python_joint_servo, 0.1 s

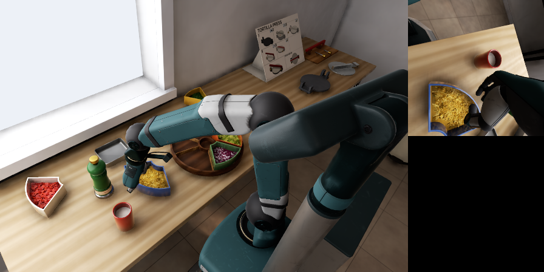R joints -27 5 120 41 -80, 445 162 891, 35 -49 -80, -11 83 -55, 14, tips 18 27 107, 17 67 108, 7 43 74. Torso joints 476. Camera -64 457 1645, 46 -55 -69, -72 -69 7
arm.servo_j([-0.472, 0.088, 2.086, 0.724, -1.397])
arm.gripper.move(0.014)
arm.move_thumb(0.018, 0.027, 0.107)
arm.move_index(0.017, 0.067, 0.108)
arm.move_middle(0.007, 0.043, 0.074)
torso.move(0.476)

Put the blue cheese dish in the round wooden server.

arm.servo_j([-0.473, 0.213, 1.963, 0.872, -1.397])
arm.gripper.move(0.013)
arm.move_index(0.018, 0.067, 0.108)
